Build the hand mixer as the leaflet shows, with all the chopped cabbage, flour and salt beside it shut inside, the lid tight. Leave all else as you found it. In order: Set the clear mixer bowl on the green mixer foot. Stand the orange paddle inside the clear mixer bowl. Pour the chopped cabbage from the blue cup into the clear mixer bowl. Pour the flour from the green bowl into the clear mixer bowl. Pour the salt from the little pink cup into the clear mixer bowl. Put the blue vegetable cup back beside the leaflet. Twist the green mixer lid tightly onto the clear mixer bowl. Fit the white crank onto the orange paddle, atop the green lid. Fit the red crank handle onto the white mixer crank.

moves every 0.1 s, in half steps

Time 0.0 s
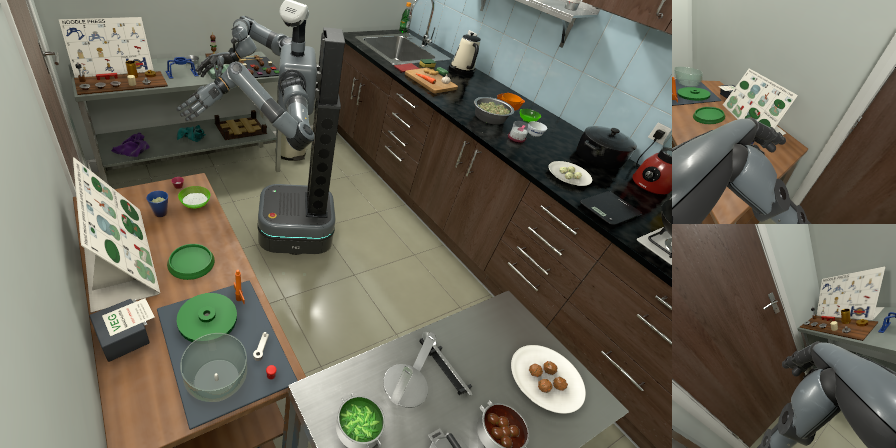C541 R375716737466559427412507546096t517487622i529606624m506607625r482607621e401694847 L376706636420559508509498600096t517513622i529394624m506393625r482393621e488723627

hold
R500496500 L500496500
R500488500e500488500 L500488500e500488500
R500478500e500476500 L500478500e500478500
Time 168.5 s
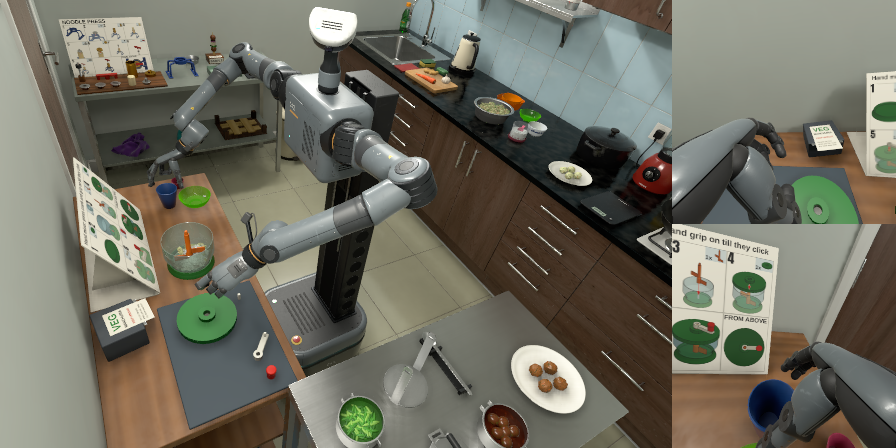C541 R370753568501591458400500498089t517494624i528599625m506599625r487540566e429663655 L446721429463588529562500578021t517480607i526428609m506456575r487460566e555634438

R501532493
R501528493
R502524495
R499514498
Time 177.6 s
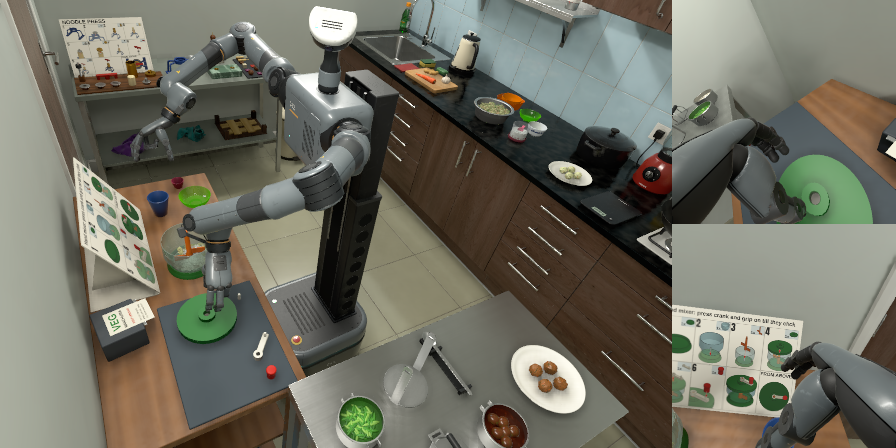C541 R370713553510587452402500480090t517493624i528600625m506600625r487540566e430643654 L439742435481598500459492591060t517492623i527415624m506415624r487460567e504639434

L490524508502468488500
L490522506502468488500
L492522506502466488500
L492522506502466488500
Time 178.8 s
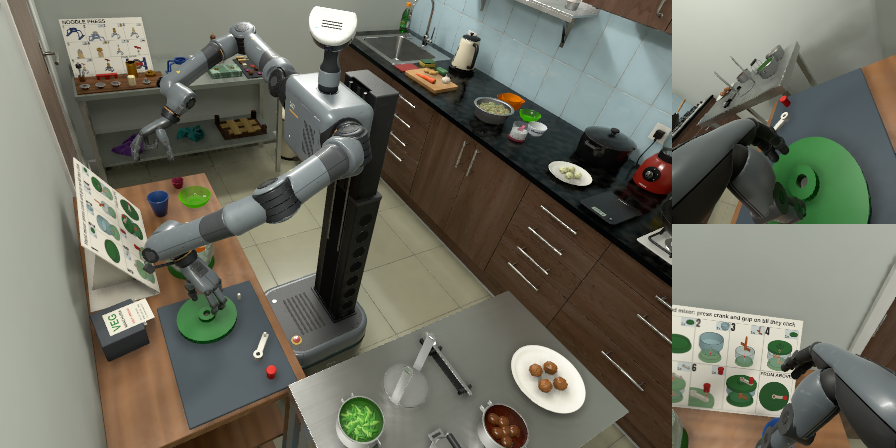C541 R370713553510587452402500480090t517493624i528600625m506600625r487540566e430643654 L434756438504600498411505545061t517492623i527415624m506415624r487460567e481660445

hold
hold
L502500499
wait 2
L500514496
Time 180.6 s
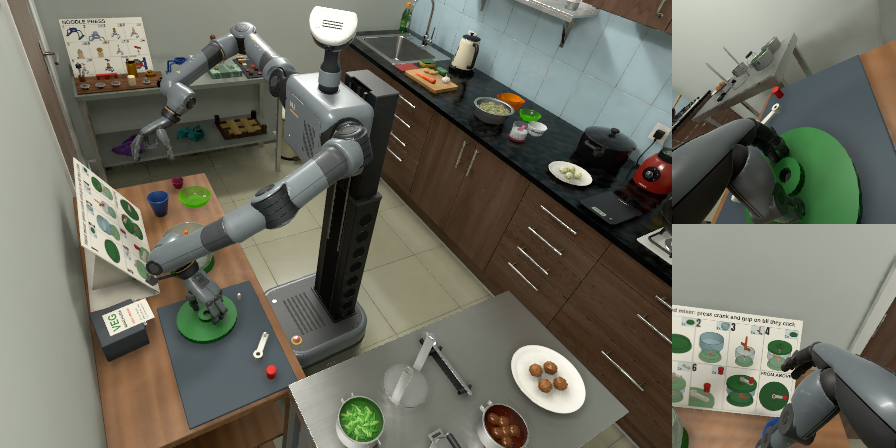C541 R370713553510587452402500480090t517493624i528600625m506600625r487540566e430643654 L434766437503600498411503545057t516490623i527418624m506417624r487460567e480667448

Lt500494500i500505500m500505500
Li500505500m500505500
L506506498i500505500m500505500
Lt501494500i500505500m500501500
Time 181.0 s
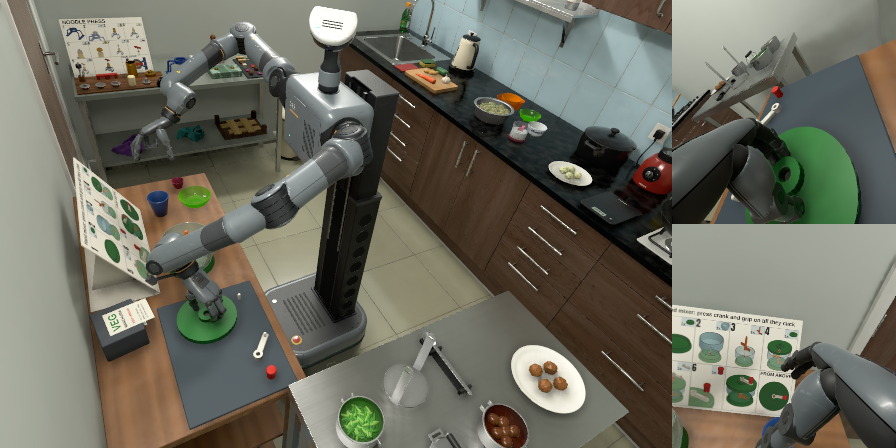C541 R370713553510587452402500480090t517493624i528600625m506600625r487540566e430643654 L434766437502600498411503545050t516490623i526423624m506423625r487460567e480667448

Li500499500m500499500
hold
Lt500494500
hold
hold
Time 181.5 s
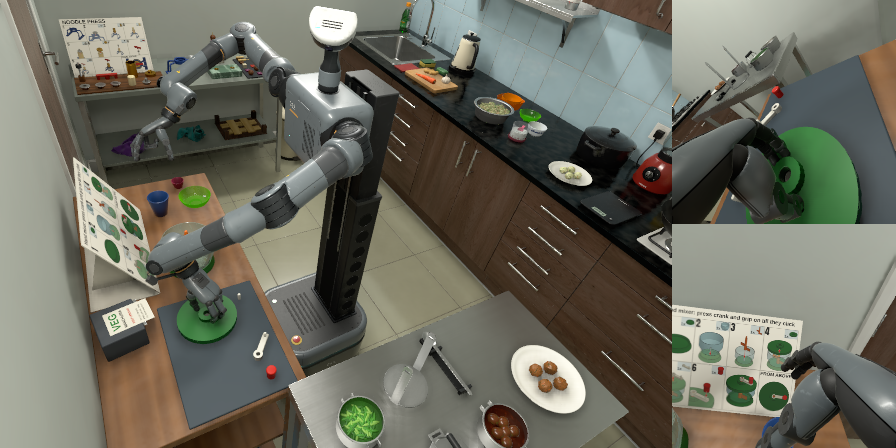C541 R370713553510587452402500480090t517493624i528600625m506600625r487540566e430643654 L434766437502600498411503545049t516487623i526422625m506422625r487460567e480667448

Lt500494500
hold
Lt501498500
Lt502479497i499510499m500510498r500500498
Lt504459489i498520496m500519494r500500497
Lt506447478i498527492m500526490
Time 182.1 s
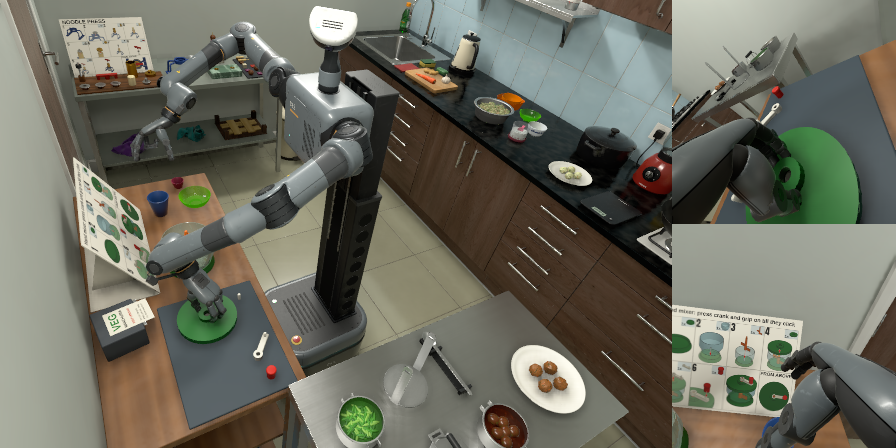C541 R370713553510587452402500480090t517493624i528600625m506600625r487540566e430643654 L434766437502600498411503545039t517481623i526426624m506425624r487460565e480667448

Lt506451479r500500497
Lt507450477i498528491m500527489r500500497
Lr500500497
Lr500500497
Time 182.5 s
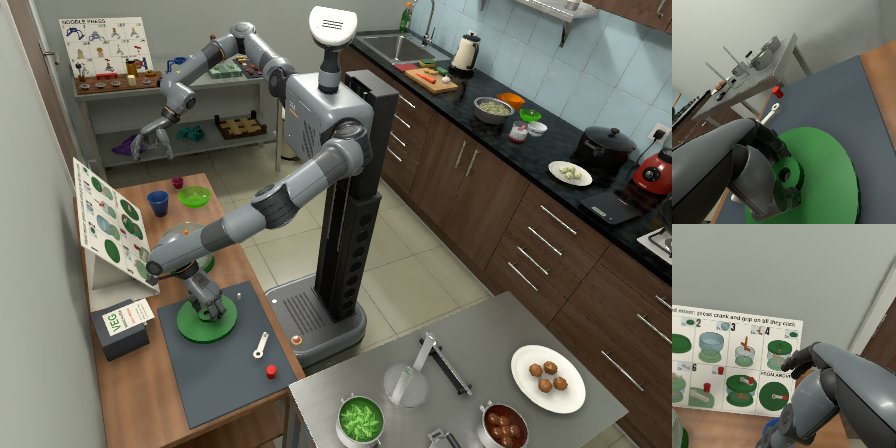C541 R370713553510587452402500480090t517493624i528600625m506600625r487540566e430643654 L434766437503600498411503545038t516480623i526426624m506425624r487460561e480667448

Lr500500497
L504504498
L504488498r500499497
L503468501
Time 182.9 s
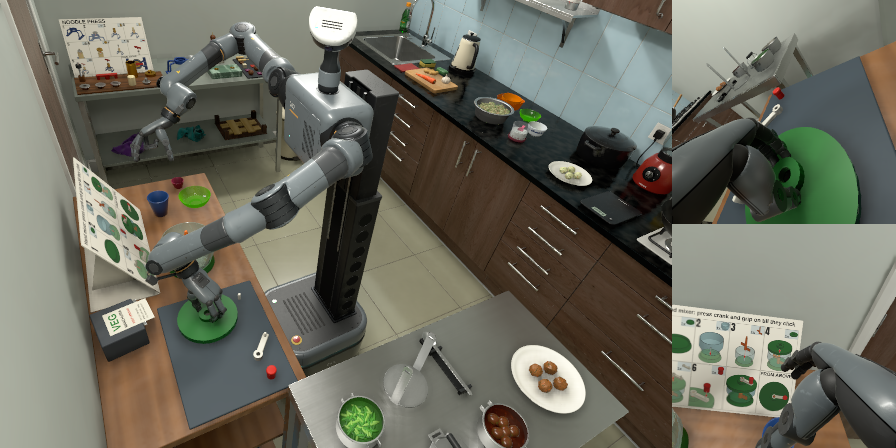C541 R370713552510587452402500480090t517493624i528600625m506600625r487540566e430643654 L435764437503600498411504545038t516480623i526426624m506425624r487459558e480667447

L498444505499492498500t506452478i498526492m500526490
L496432510499480498500t505458484i498523494m500522492r500499499
L494434516500466500500t505461486i498521495m500521493
L488440522502452499500t507456482i498524493m500524491r500499499
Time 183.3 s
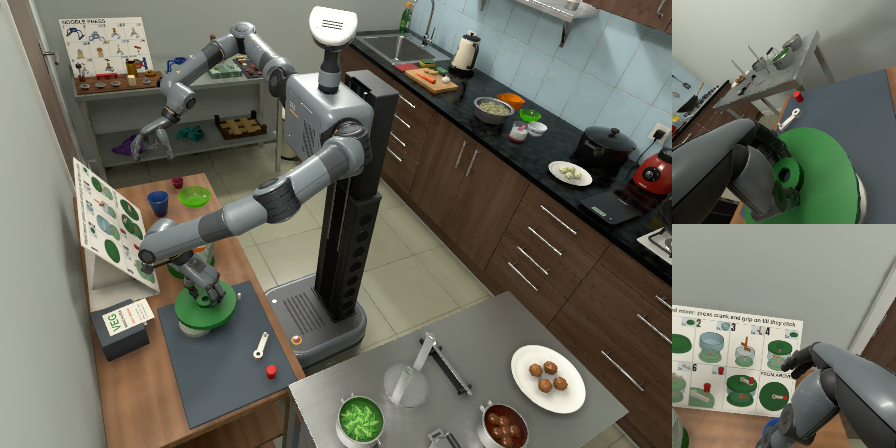C541 R370713553510587452402500480090t517493624i528600625m506600625r487540566e430643654 L433751440503600498404504526038t515480623i526426625m506425624r487458557e481661445

L485442530501440497500t508452478i498526492m500526490
L479440539501432497500t508450476i498528491m500527489
L475440549502428499500
L472444557502426499500
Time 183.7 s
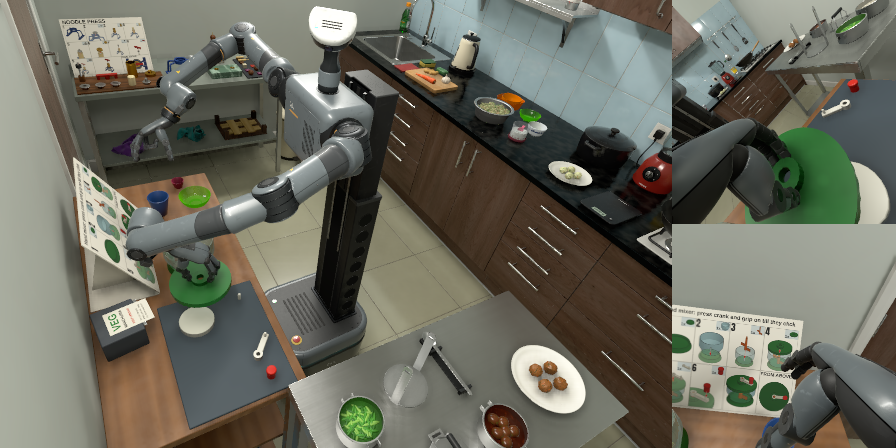C541 R370713552510587452402500480090t517493624i528600625m506600625r487540566e430643654 L428738450504600501403504475038t515480623i526426625m506425624r486457556e480660446

L470450563502424499500t509450476
L468458568502424499500
L466462569502424499500
L467466570501424497500
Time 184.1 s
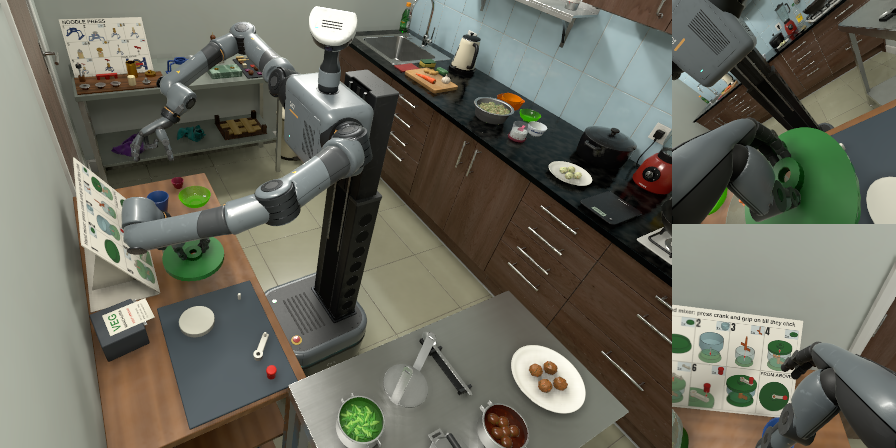C541 R370713553510587452402500480090t517493624i528600625m506600625r487540566e430643654 L421729465504600503433505426038t516480623i526426625m506425624r486457556e482661445

L466472575502424499500e521496483
L465478576502424499500
L463484576502426499500
L464492574501428502500
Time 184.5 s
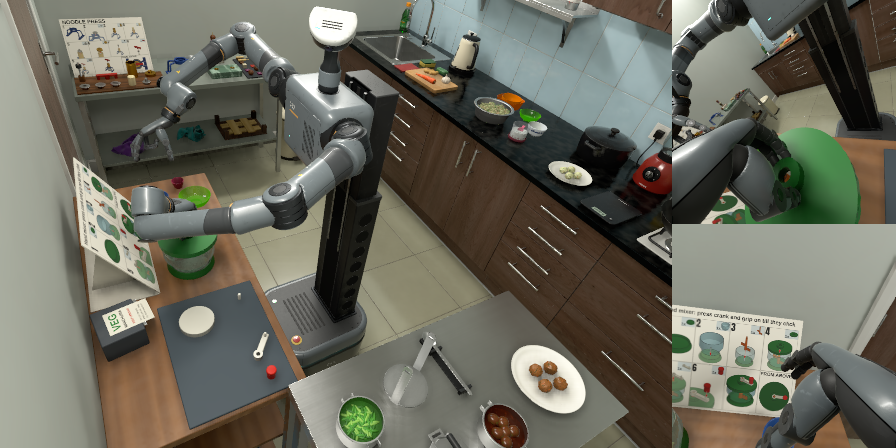C541 R370713553510587452402500480090t517493624i528600625m506600625r487540566e430643654 L414725481502600504483505402038t516480623i526426625m506425624r486457556e486661441

L469502565501434502500
L475510554501444502500
L481516543501454502500
L485520532501462502500
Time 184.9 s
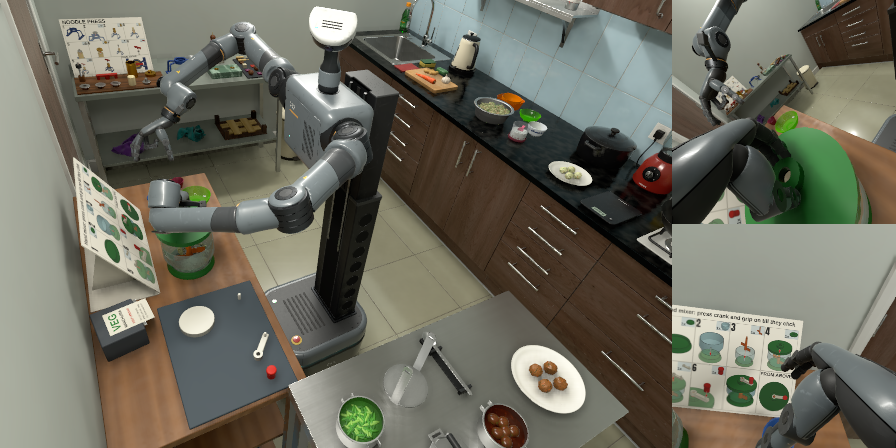C541 R370713553510587452402500480090t517493624i528600625m506600625r487540566e430643654 L408727492500600505523505403038t516480623i526426625m506425624r486457556e490661439

L493522518501472502500
L498520505501482502500
L500512500500490500500
hold
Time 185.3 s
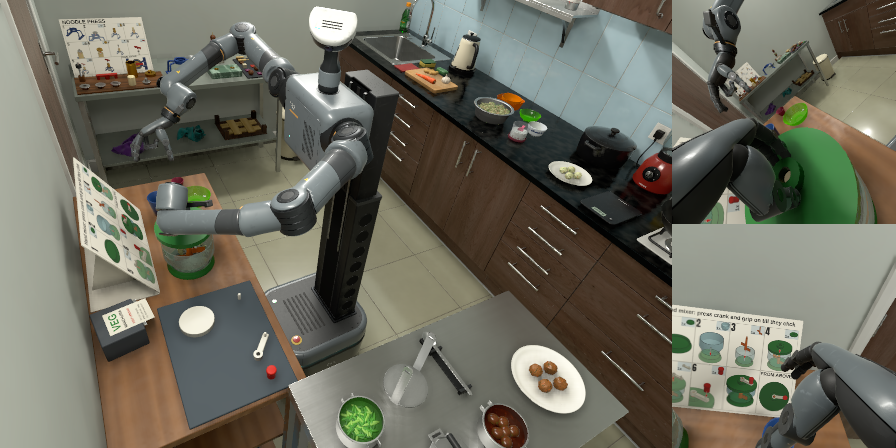C541 R370713552510587452402500480090t517493624i528600625m506600625r487540566e430643654 L408731494499600505535505406038t516480623i526426625m506425624r486457556e492662438

hold
hold
L503514503496500500500
L504530505493500499500
L502532506495500498500
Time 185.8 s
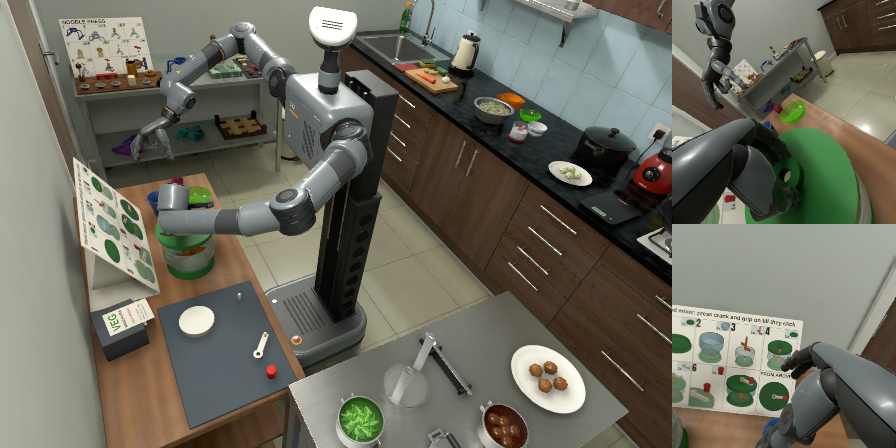C541 R370713553510587452402500480090t517493624i528600625m506600625r487540566e430643654 L408734494500600502535502406038t516480623i526426625m506425624r486457556e491662439

L502530504495500498500
L501528502
L500526500
L502524499
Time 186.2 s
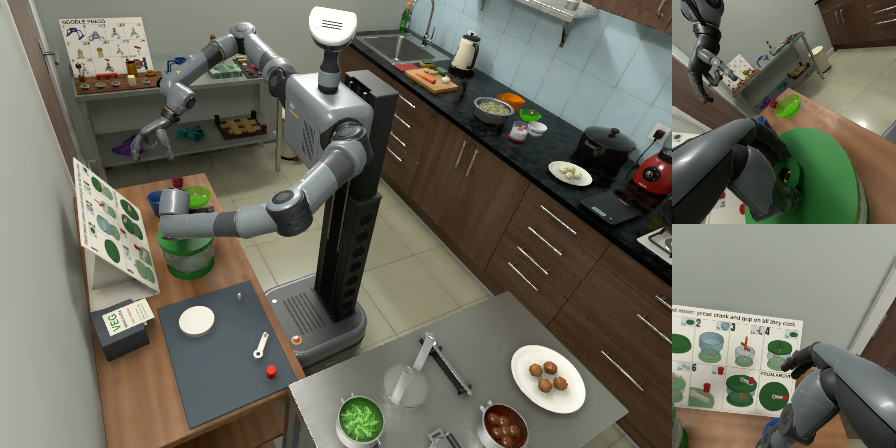C541 R370713553510587452402500480090t517493624i528600625m506600625r487540566e430643654 L408740495501600500534499406038t516480623i526426625m506425624r486457556e489665440

L503522501
L502518499503500503500
L501514497506500504500
L501508497
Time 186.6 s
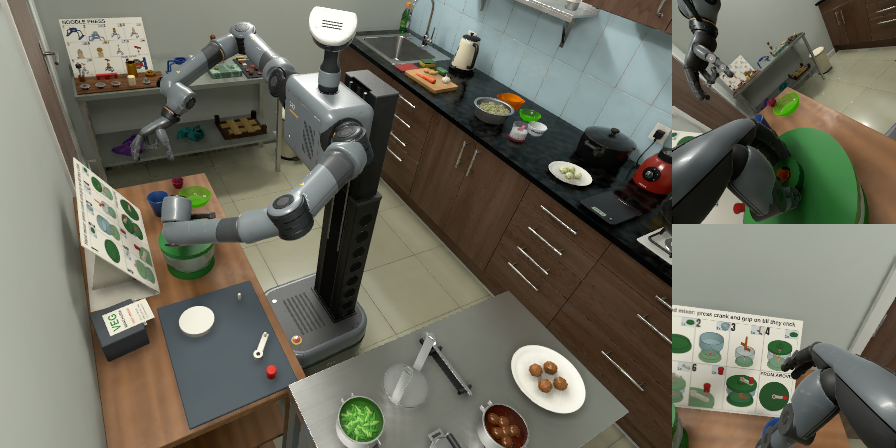C541 R370713553510587452402500480090t517493624i528600625m506600625r487540566e430643654 L409744495499600502534502406038t516480623i526426625m506425624r486457556e490668440

Lt510450476
hold
hold
L500510500503514501500
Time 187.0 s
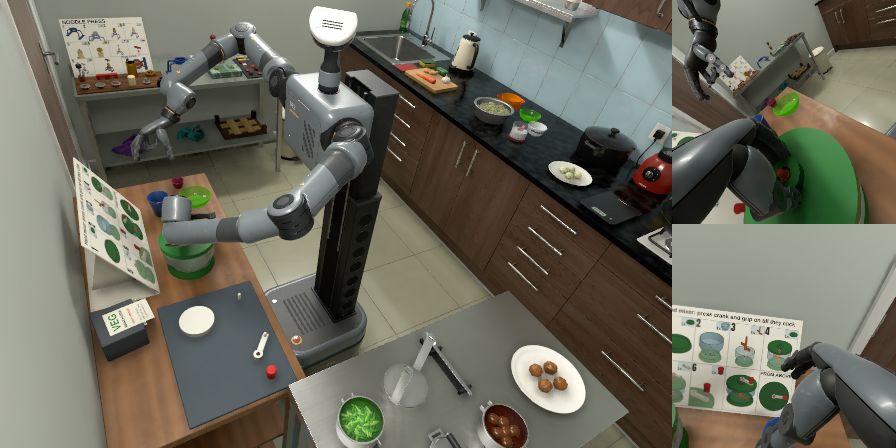C541 R370713553510587452402500480090t517493624i528600625m506600625r487540566e430643654 L409744495499600501534501406038t516480623i526426625m506425624r486457556e490668440

L499512498503528501500
L501516497503544501500
L501518497503560501500
L503520497502578499500
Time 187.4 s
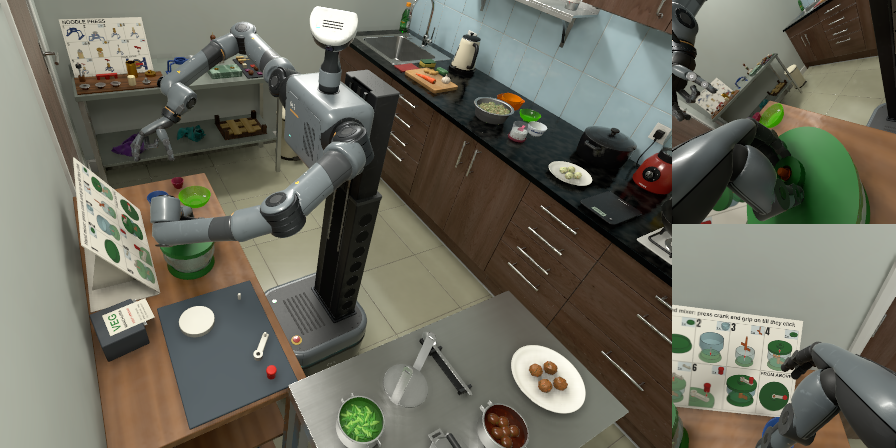C541 R370713553510587452402500480090t517493624i528600625m506600625r487540566e430643654 L408744494500600502504502400037t521479623i526425625m506426624r486457556e484670445

L503520497500590500500t503451476
L501520497501594502500
L501522497503594501500
L501522497502594499500
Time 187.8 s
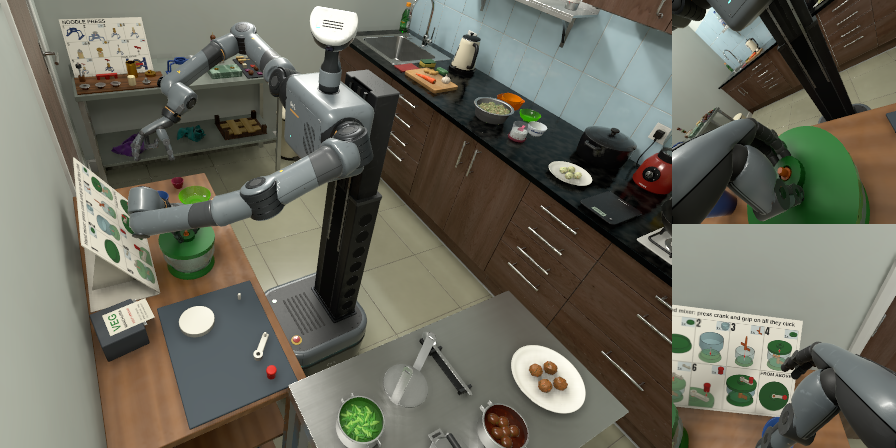C541 R370713553510587452402500480090t517493624i528600625m506600625r487540566e430643654 L408744494500600501440501420037t521479623i526425625m506426624r486457556e469671461

L501524497500594500500
L501524497500596500500
L499524498500596500500
L499526498500594500500
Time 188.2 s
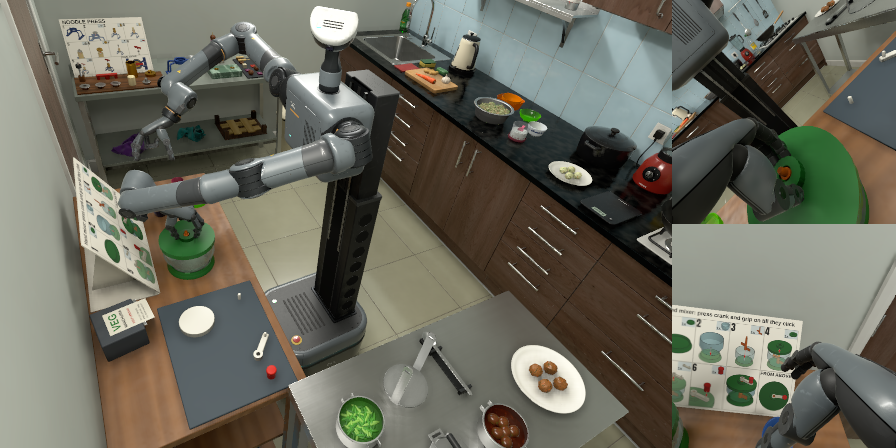C541 R371713553510587452402500480090t517493624i528600625m506600625r487540566e430643654 L407743494501600500403501477037t521479623i526425625m506426624r486457556e460669477

L500526500500594500500
L498526501500596500500
L498526501501596502500
L499526503503596501500
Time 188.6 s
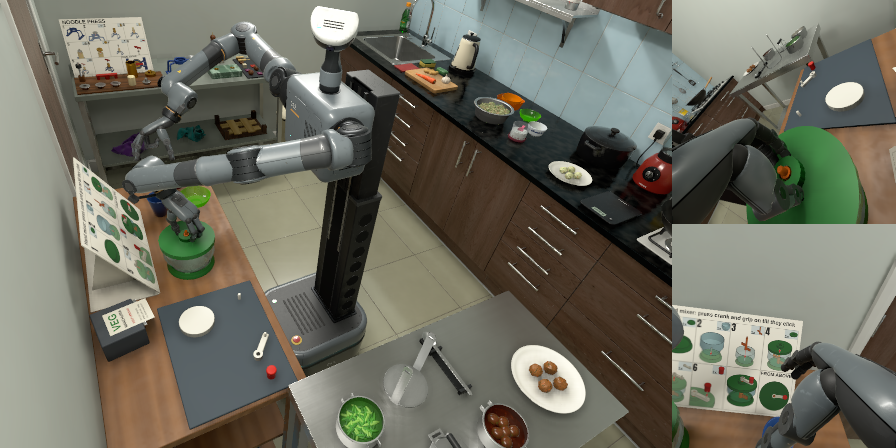C541 R371712553510587452402500480090t517493624i528600625m506600625r487540566e430643654 L407743494501600498410502545037t521479623i526425625m506426624r486457556e457662481

L499526503502596499500
L499526503503596501500e498454490
L500528504503596501500
L498530505502594499500
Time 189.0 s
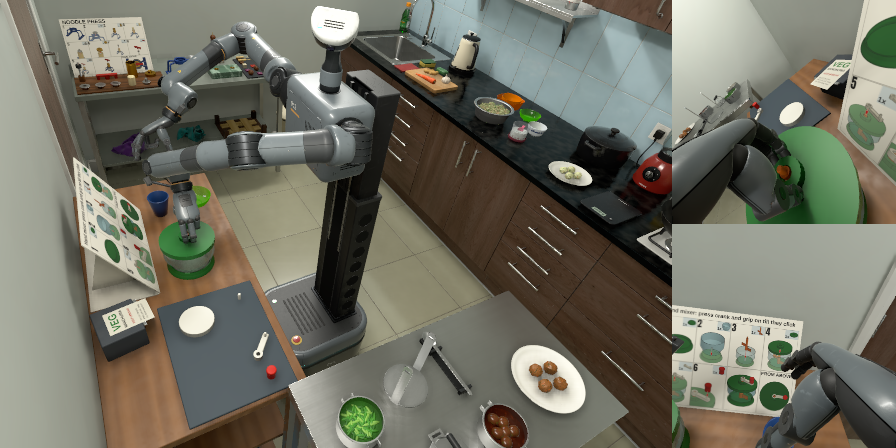C541 R371712553510587452402500480090t517493624i528600625m506600625r487540566e430643654 L407744494500600497460503592037t521479623i526425625m506426624r486457556e458650479

L498534505502594499500
L500538506502596499500
L500542506501594497500
L499544507500582496500
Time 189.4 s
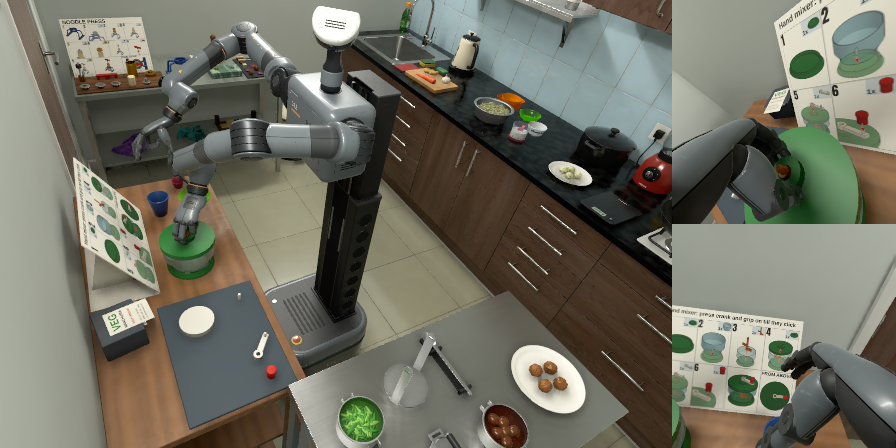C541 R371712553510587452402500480090t517493624i528600625m506600625r487540566e429643654 L407744495497600497527503596038t520479623i526425625m506425624r486457556e461639473

R491506499 L499546509500570496500
L501546508500564496500
L501548508500564496500
L501548508498564496500
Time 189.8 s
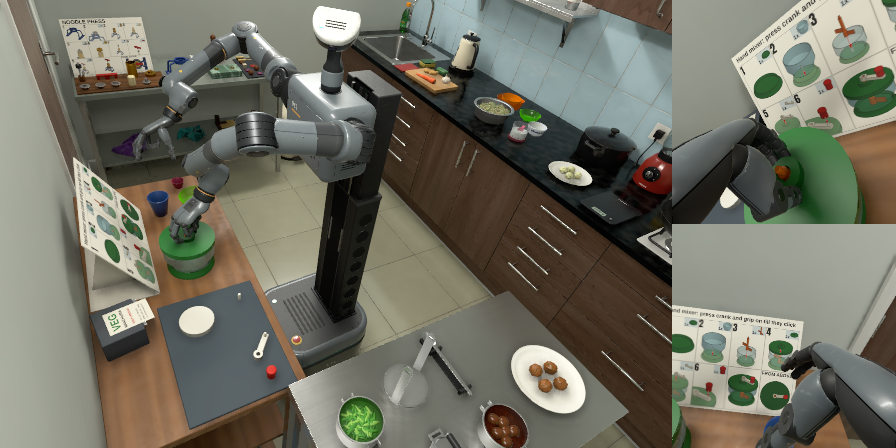C541 R372712553510587452402500480090t517493624i528600625m506600625r487540566e430643654 L407744495497600499569503572038t518479623i526425624m506425624r486457556e465632468

L501546508498564496500e503500497
L503548507499562498500e504500494
L502546510499562498500
L504546509498558496500
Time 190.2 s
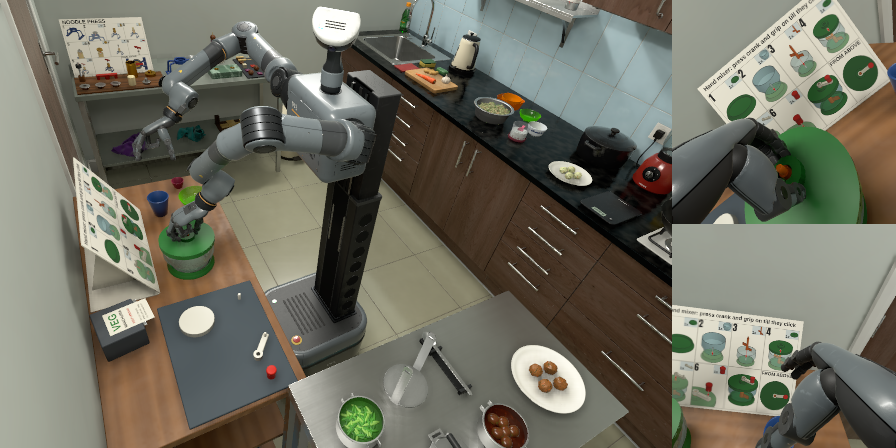C541 R372712553510587452402500480090t517493624i528600625m506600625r487540566e430643654 L407744494497600500593503537037t525479622i526424625m506427624r486457556e469627465

R488506498 L505546511497550499500
L504546514497546499500
L504546516497544499500
L507546517497532499500
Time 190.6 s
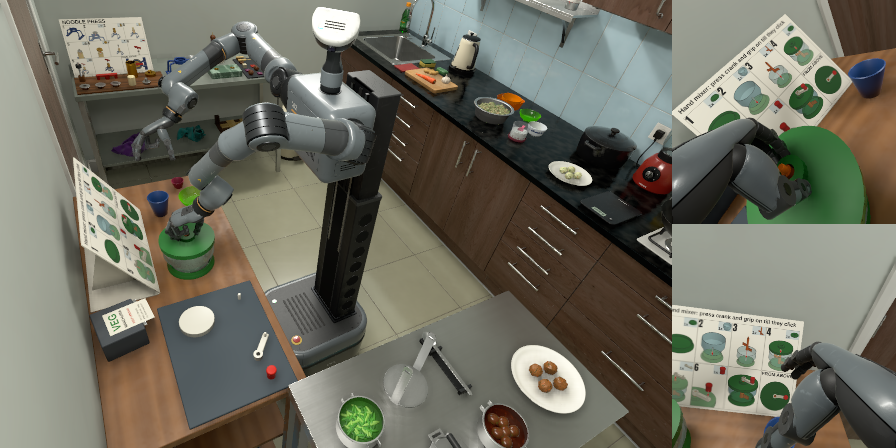C541 R371712552510587452402500480090t517493624i528600625m506600625r487540566e430643654 L407744493496600501599503510035t533479622i526424625m506429623r486457556e471624464

hold
L508546518498514496500
L492502501500500500500
hold
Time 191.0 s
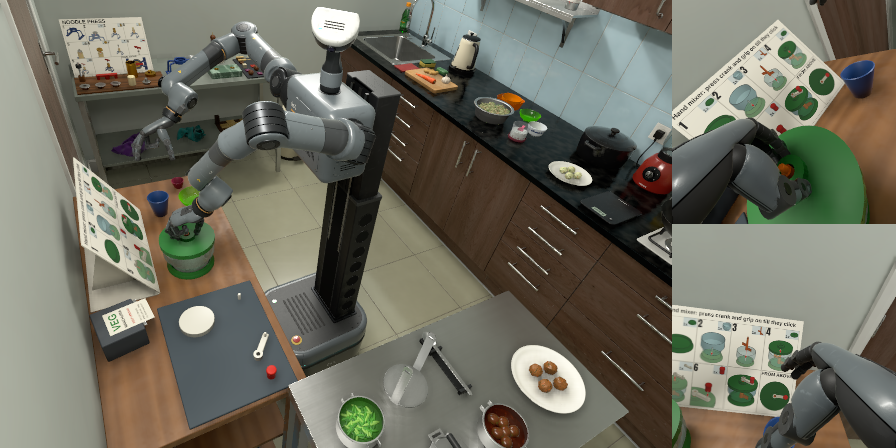C541 R371713553510587452402500480090t517493624i528600625m506600625r487540566e430643655 L407744494497600501600502508036t529479622i526425625m506429624r486457556e471623465

hold
R501500497 L502504499
hold
R498502496 L501504497
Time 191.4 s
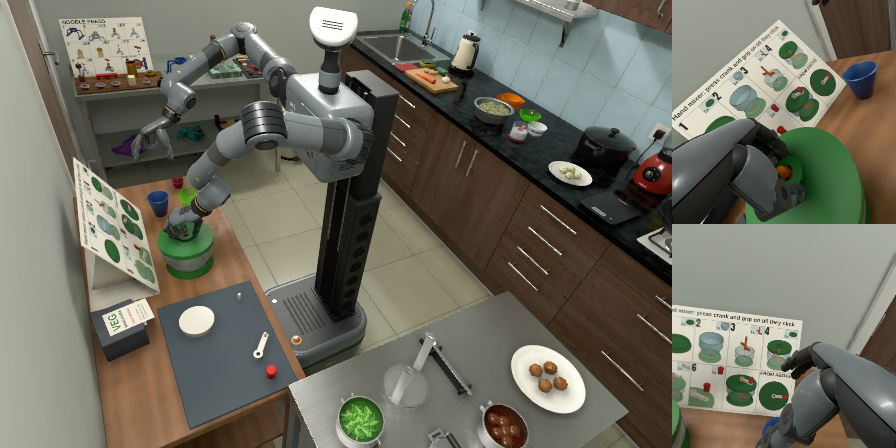C541 R370713553510587452402500480090t517493624i528600625m506600625r487540566e430643655 L406744494497600501600503508037t524480623i526426625m506428624r486457556e471624464

hold
hold
hold
hold
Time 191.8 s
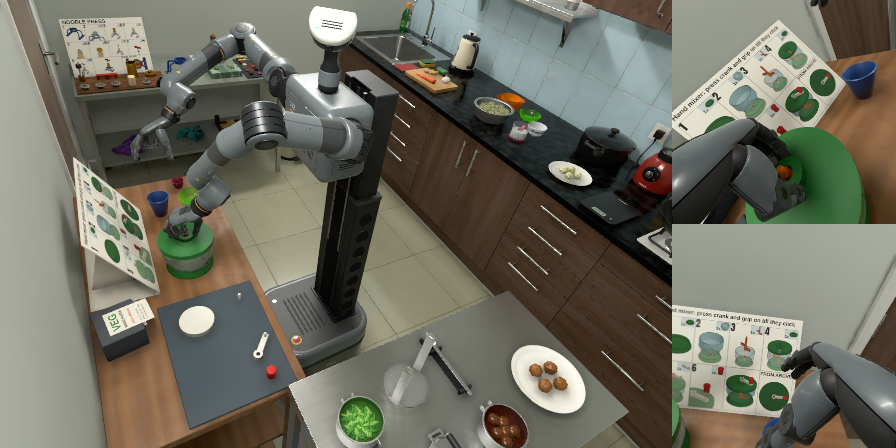C541 R370713553510587452402500480090t517493624i528600625m506600625r487540566e430643654 L406744494497600501600503508037t524480623i526426625m506428624r486457556e471624464

L500514496500502500500
R500500500 L500522496500504500500
R500502500 L500530496498510501500
R497504499 L500536496498514501500
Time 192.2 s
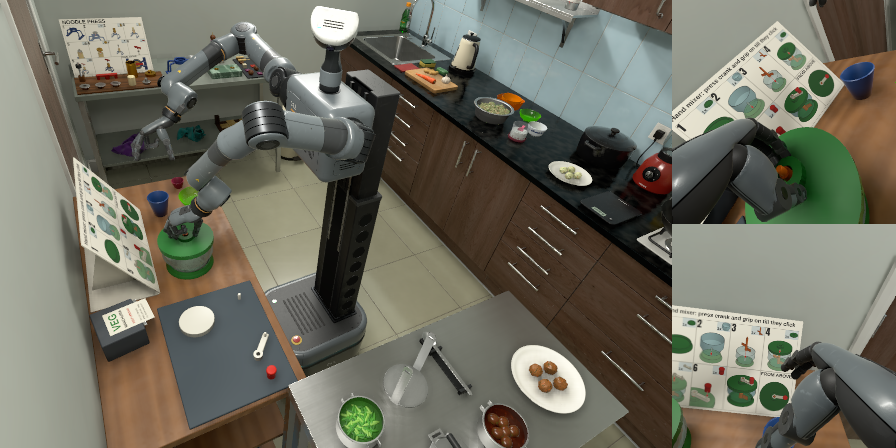C541 R371712553510587452402500480090t517493624i528600625m506600625r487540566e429643654 L406744494497600501600503505037t525480623i526426625m506428624r486457556e471624464

L500542496498520501500e500538478
L500544496498526501500e504546468
R490506498 L500544496498528501500e509550459
L501544497499526503500e511550459
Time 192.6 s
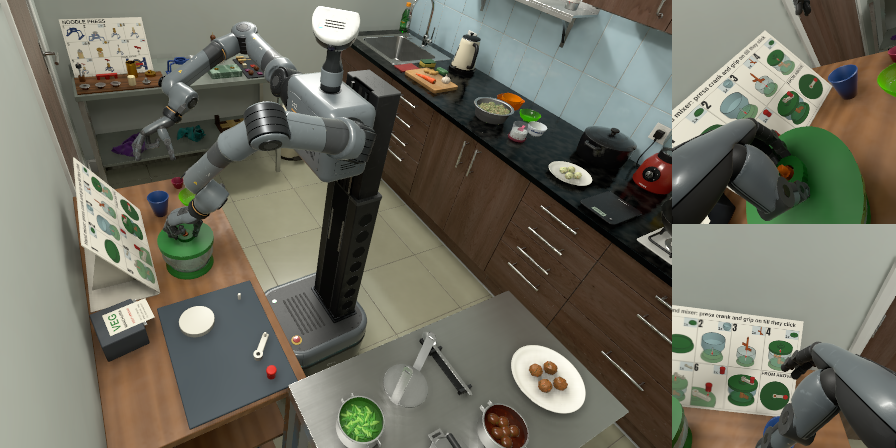C541 R371712553510587452402500480090t517493624i528600625m506600625r487540566e429643654 L406744493498600502600502492036t530480622i526426625m506430623r486457556e472624463

L502544499499520503500e507548465
hold
R492504497
hold
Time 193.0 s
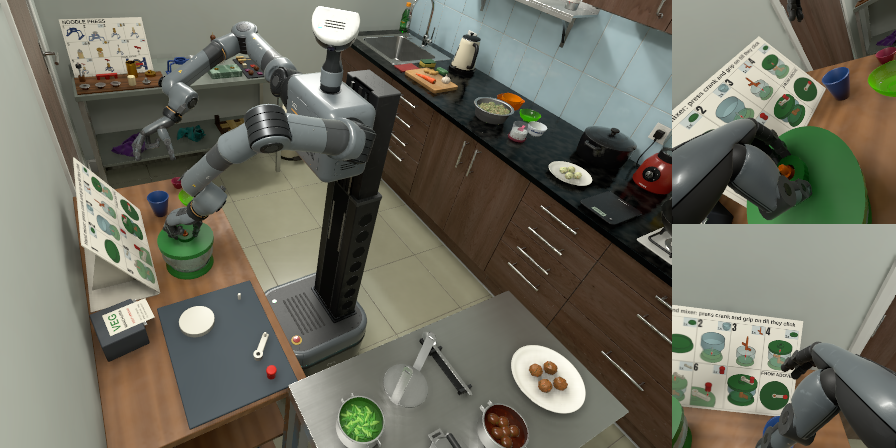C541 R371712553510587452402500480090t517493624i528600625m506600625r487540566e430643654 L406744493498600502599503486036t532480622i526426625m506430623r486457556e472625462

hold
L503544501496516502500
L503544501496524502500
L503544503499526503500
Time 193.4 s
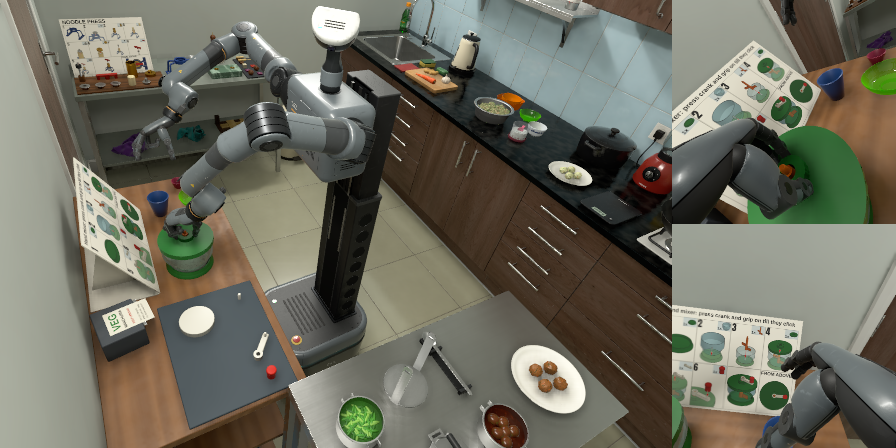C541 R371712553510587452402500480090t517493624i528600625m506600625r487540566e430643654 L406744493498600502598503479035t535480622i526426625m506431623r486457556e472624463

L503544503499524503500
L504544505498520501500
Lt489451478i498528491m500519491
hold
